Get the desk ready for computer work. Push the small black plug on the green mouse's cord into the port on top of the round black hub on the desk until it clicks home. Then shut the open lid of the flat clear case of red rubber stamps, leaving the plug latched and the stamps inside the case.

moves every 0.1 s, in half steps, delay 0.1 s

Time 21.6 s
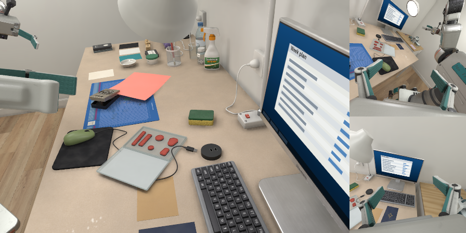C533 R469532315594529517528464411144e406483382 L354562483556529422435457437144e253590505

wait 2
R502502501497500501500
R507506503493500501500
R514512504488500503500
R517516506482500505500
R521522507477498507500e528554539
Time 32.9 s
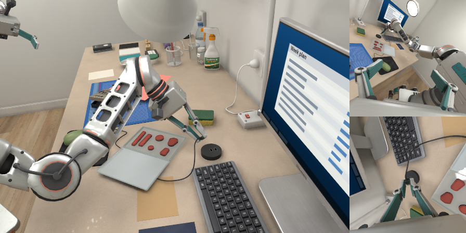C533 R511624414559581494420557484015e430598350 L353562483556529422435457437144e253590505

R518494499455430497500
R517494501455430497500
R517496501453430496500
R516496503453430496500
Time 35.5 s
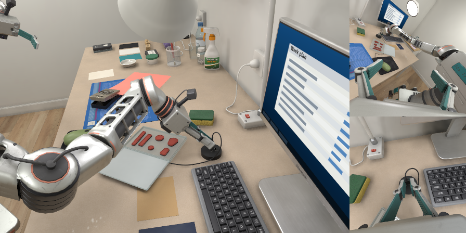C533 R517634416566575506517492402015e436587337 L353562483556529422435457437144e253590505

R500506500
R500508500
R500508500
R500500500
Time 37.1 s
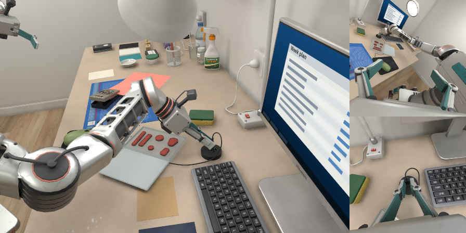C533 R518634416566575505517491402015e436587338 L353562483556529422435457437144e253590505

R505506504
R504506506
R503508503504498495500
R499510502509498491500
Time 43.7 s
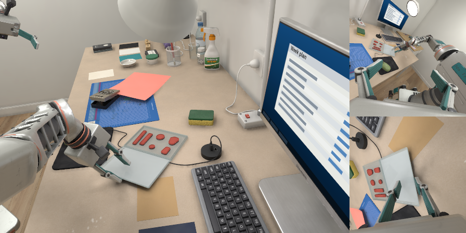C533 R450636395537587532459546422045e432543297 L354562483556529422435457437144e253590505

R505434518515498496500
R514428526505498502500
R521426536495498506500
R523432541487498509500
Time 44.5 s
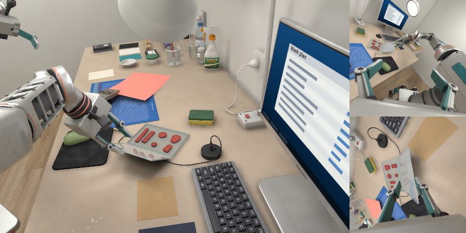C533 R453618403534588534459546422045e433546297 L354562483556529422435457437144e253590505

hold
hold
hold
hold
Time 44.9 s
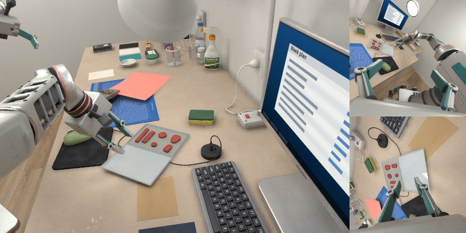C533 R453617403534588534459547422045e433546297 L353562483556529422435457437144e253590505

hold
R501502498
R499502497499498502500e501496498
R498504495498498504500e501496498
R499506493497498503500e501500498
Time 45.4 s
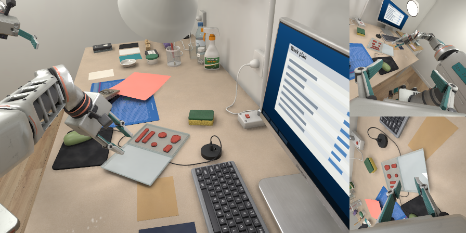C533 R453618403533588534459546421045e433546297 L353562483556529422435457437144e253590505

R500508491496498505500e499500497
R500510489496498505500e497498497 Le497498501
R499508487498498505500e496496494 Le497496503
R498510486497498507500
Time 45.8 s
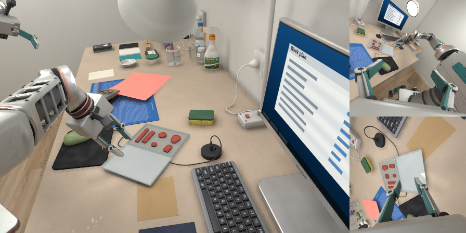C533 R453619401531590532459543420045e433545297 L353562483556529422435457437144e252590505

R498510486497498507500
R498512484497498507500e496498494
R497512483497498507500
R498510484497498507500
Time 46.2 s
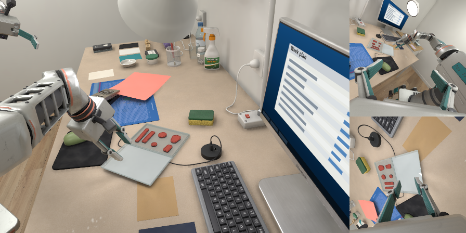C533 R453621398527591531458540419045e432544295 L353562483556529422435457437144e252590505

R498512484496498509500e495500491 Le500500500
R498512484498498510500e495502491
R498510486499498508500e495502491
R497510488499498508500e495502491
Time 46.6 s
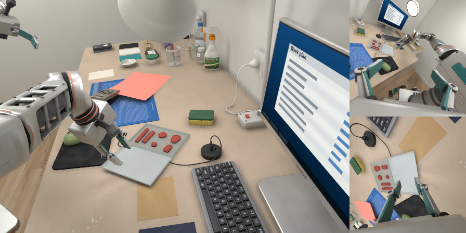C533 R452623396521593530457537418045e431544294 L353562483556529422435457437144e252590505

R496510489499500506500e497502492
R496508489499500506500e497504492
R497506492500500504500e496502494
R497504492500500504500e499504493
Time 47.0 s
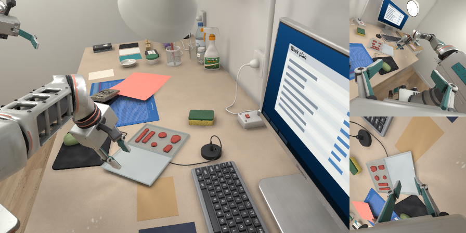C533 R452624394518594530456535417045e430545293 L353562483556529422435457437144e252590506

R498506495
hold
R498502499499500502500
hold
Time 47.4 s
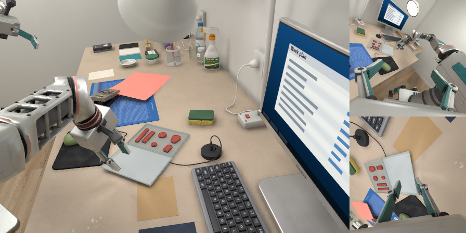C533 R452625393517594530455534417045e430545292 L353562483556529422435457437144e252590505

hold
R500500500
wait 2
R501528503
R504556506
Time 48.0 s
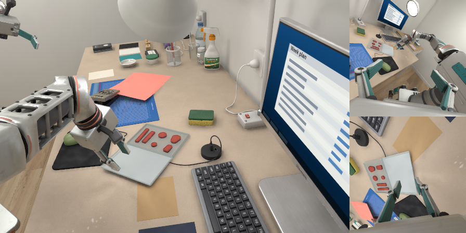C533 R452625393516594530455534417045e430545292 L353562483556529422435457437144e252590505

R505576509502500501500
R507576510
R505558509
R505540509
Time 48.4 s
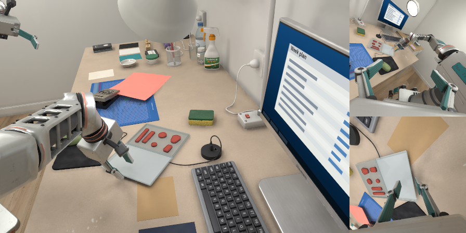C533 R452638395516594530455534417045e432549296 L353562483556529422435457437144e252590505

R506520511
R506510511
R507506514
R509506515
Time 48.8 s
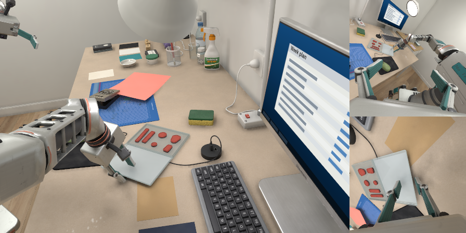C533 R453640396516594530455534417046e433551298 L353562483556529422435457437144e252590505

R506504511503500499500
R505502509505500498500
R502500505508500497500
R501496503511500496500
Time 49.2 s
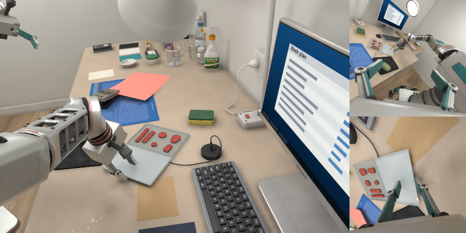C533 R454640398517594531455535418045e433551298 L353562483556529422435457437144e252590505

R501490503514498493500
R502484501518500490500
R502476501521500488500
R500470500524500487500
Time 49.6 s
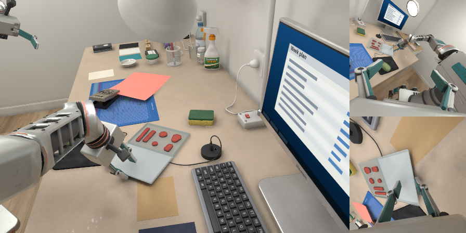C533 R454637398521590539457544421045e431548294 L353562483556529422435457437144e252590505

R501462503524500487500
R501456507522500490500
R505450513516500494500
R510446518
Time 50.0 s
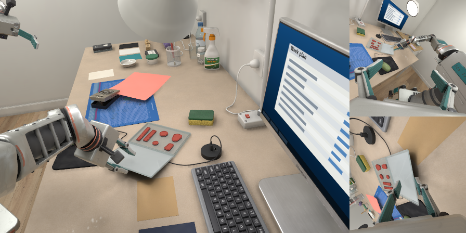C533 R454631399527583550460556428045e428543289 L353562483556529422435457437144e252590505

R512446523
R515448524500500500500
R513456524497500501500
R513464524
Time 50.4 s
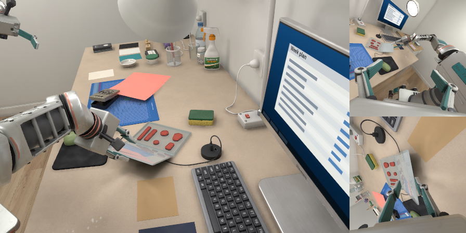C533 R457622402527582551461557428045e428543290 L353562483556529422435457437144e252590505

R511472520
R510478518498500499500
hold
R502494505
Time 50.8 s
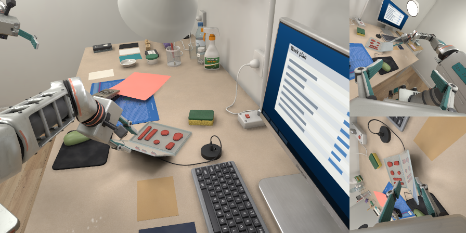C533 R458618405527583550461556427045e429544292 L353562483556529422435457437144e252590505

hold
hold
R504494506497500501500
R508488512497500503500
R511480520494500504500
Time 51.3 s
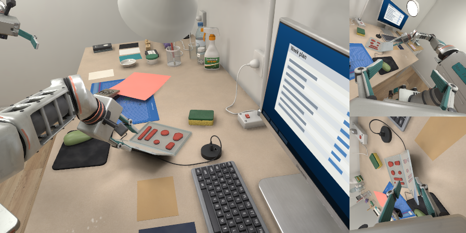C533 R458617406527583549460556427045e430545293 L353562483556529422435457437144e252590505

R512478523494500504500
R514474526491500505500
R516476532489500506500
R522476539481502507500
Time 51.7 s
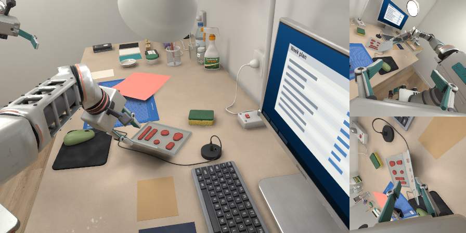C533 R461613410524586546459552425045e434549298 L353562483556529422435457437144e252590505

R526478549474502508500
R532480561465504510500e552546638
R534482570457504511500
R533488581453504512500
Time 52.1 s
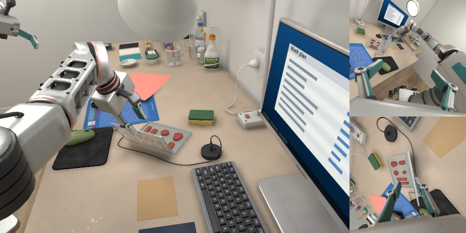C533 R465610418520593531455537419045e441556318 L353562483556529422435457437144e252590505

R531494587454502510500
R523506585455502506500
R516518580460502502500
R509530572464502497500
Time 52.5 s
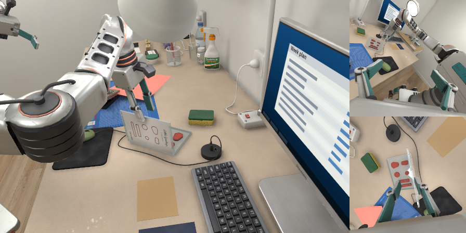C533 R470609432513599506453512413045e445558350 L354562483556529422435457437144e252590505

R509540568469502497520
R512550560466500498500
R517558554464500501537
R516568542464498501500
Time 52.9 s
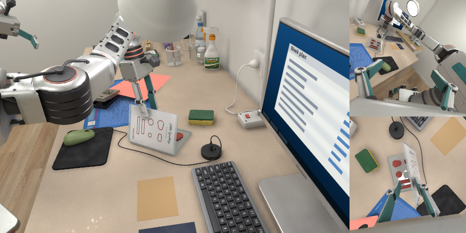C533 R472616443513598486453494412057e439558375 L353562483556529422435457437144e252590505

R515572531470498499522
R510574518482498496500
R507570510493498492500
R506566507501498492500
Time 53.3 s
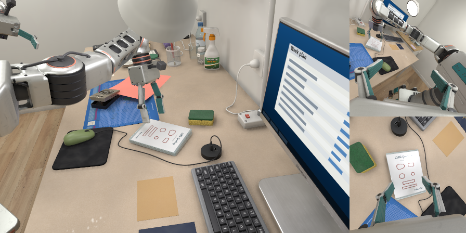C533 R474627448512595470454479414090e430562391 L353562483556529422435457437144e252590505

R506558507
R506542511504500495500
R508530512
R509518515
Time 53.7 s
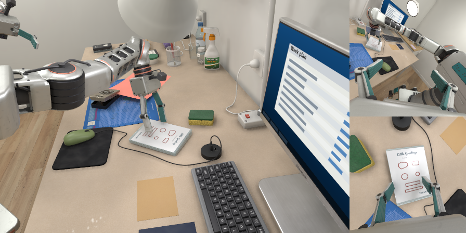C533 R475636450516595472453482413090e429566393 L353562483556529422435457437144e252589505

R510512518503500499488
R510504518510500498500
R508496517520500496464
R510488518534500493500
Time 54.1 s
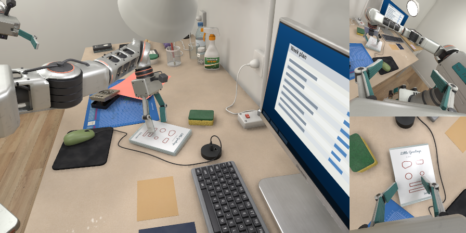C533 R476637453517595475453486413070e428566393 L354563483556529422435457437144e252590505

R511482520544500489474
R512478523551498490500
R509478524549498489489
R508488517539500491500
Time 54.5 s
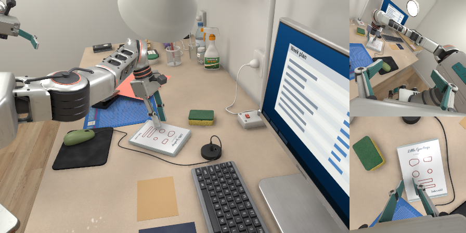C533 R478634456523597499453510412031e437568375 L353562483556529422435457437144e252590505

R505504513527500495500
R503516508
R503522503
R500522500
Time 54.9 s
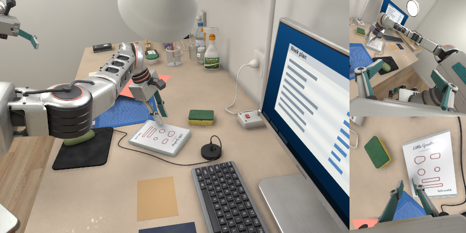C533 R479635458526596513454524415030e439570369 L354562483556529422435457437144e252590505

R500520500
R500522500
R500524500
hold
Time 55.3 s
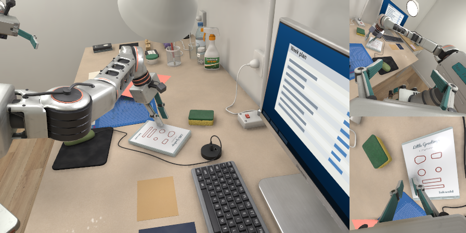C533 R479637458526596513454524415030e438571369 L353562483556529422435457437144e252590505

hold
hold
R496492498e506488492
R492466494500500500511
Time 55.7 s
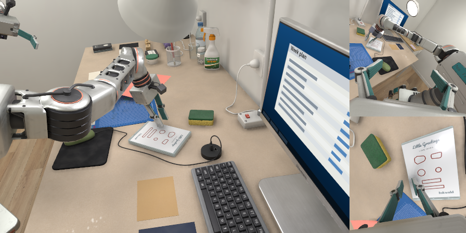C533 R479637458526596513454524415030e438571369 L353562483556529422435457437144e252590505

R481432483503500499500
R469406471504500495536
R456402456507500494500
R446414449508500493527
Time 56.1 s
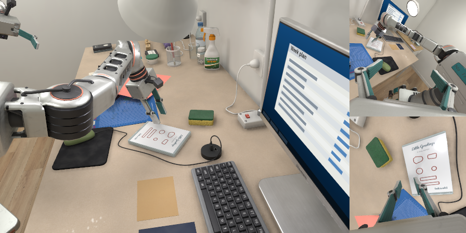C533 R475627455527595515454526415065e442565361 L353562483556529422435457437144e252590506

R448432450508500493500
R455446458505500494500
R471468472
hold
